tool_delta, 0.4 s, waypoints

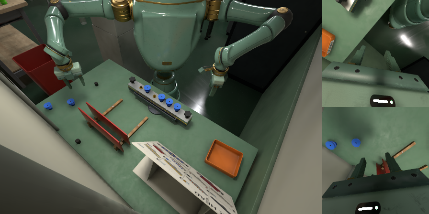R -432 630 590, 0 100 0, 93 0 37, 56. L 280 625 566, 0 100 0, 13 0 99, 56. Base. Camera 1657, 2 81 58, 100 -2 0

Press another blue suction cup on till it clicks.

R530422544501500499500 L500500500500499500500 B500500500
